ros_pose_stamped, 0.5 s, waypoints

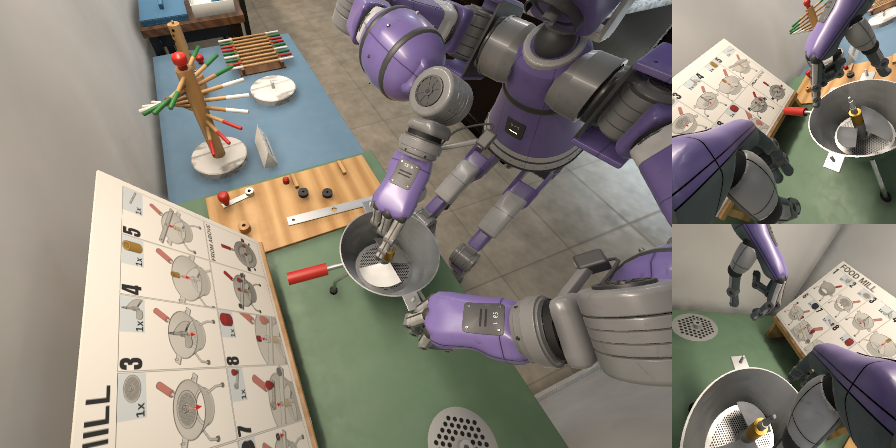R 556 58 996, 1 2 -100, 95 31 2, 72, tips 15 -12 123, 15 105 124, 6 44 74, -10 40 66. L 637 222 1008, 0 0 -100, -54 84 0, 26, tips 15 -27 125, 23 -67 126, 6 -67 125, -10 -40 66. Base. Camera 823 220 1448, -35 -44 -83, -78 63 0
right_pose: {position: {x: 0.5558, y: 0.0579, z: 0.9963}, orientation: {x: -0.589, y: -0.808, z: -0.014, w: 0.002}}
right_gripper: {position: 0.0716}
right_thumb: {thumb_x: 0.0153, thumb_y: -0.0122, thumb_z: 0.1230}
right_index: {index_x: 0.0149, index_y: 0.1054, index_z: 0.1237}
right_middle: {middle_x: 0.0063, middle_y: 0.0435, middle_z: 0.0744}
right_ring: {ring_x: -0.0100, ring_y: 0.0404, ring_z: 0.0657}
left_pose: {position: {x: 0.6366, y: 0.2222, z: 1.0080}, orientation: {x: 0.281, y: -0.960, z: 0.000, w: 0.000}}
left_gripper: {position: 0.0257}
left_thumb: {thumb_x: 0.0148, thumb_y: -0.0265, thumb_z: 0.1246}
left_index: {index_x: 0.0234, index_y: -0.0673, index_z: 0.1255}
left_middle: {middle_x: 0.0063, middle_y: -0.0670, middle_z: 0.1254}
left_ring: {ring_x: -0.0100, ring_y: -0.0402, ring_z: 0.0660}
base: {forward: 0.0000, left: 0.0000, turn_left: 0.000}

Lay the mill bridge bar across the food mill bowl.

right_pose: {position: {x: 0.5563, y: 0.0140, z: 0.9843}, orientation: {x: -0.754, y: -0.657, z: -0.013, w: 0.004}}
right_gripper: {position: 0.0443}
right_thumb: {thumb_x: 0.0153, thumb_y: 0.0035, thumb_z: 0.1242}
right_index: {index_x: 0.0155, index_y: 0.0807, index_z: 0.1114}
right_middle: {middle_x: 0.0065, middle_y: 0.0435, middle_z: 0.0745}
right_ring: {ring_x: -0.0100, ring_y: 0.0403, ring_z: 0.0651}
left_gripper: {position: 0.0258}
left_thumb: {thumb_x: 0.0149, thumb_y: -0.0264, thumb_z: 0.1245}
left_index: {index_x: 0.0234, index_y: -0.0674, index_z: 0.1255}
left_middle: {middle_x: 0.0063, middle_y: -0.0669, middle_z: 0.1254}
left_ring: {ring_x: -0.0099, ring_y: -0.0402, ring_z: 0.0654}
